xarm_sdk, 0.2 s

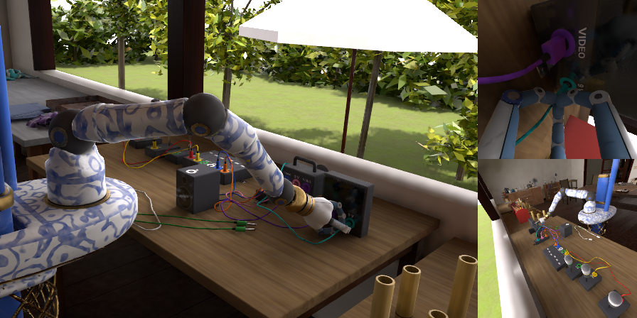R 661 -402 793, 79 -32 -52, 25 -62 75, 1, tips 0 -10 133, 5 3 130, -8 6 133. Base. Camera -416 -1060 1376, 67 68 -31, 72 -69 5
arm.set_servo_cartesian([661.5, -402.0, 793.0, 125.1, -24.2, 52.1])
arm.set_gripper_position(7)
arm.move_thumb(0.0, -9.7, 132.5)
arm.move_index(5.0, 2.9, 129.6)
arm.move_middle(-8.1, 6.1, 133.3)
base.move(0.0, 0.0, 0.0)

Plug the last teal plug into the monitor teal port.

arm.set_servo_cartesian([666.6, -402.1, 793.3, 120.6, -26.8, 56.9])
arm.set_gripper_position(0)
arm.move_thumb(0.0, -0.7, 126.5)
arm.move_index(-1.8, -1.1, 124.7)
arm.move_middle(4.0, -1.8, 123.3)
base.move(0.1, 0.1, 0.0)
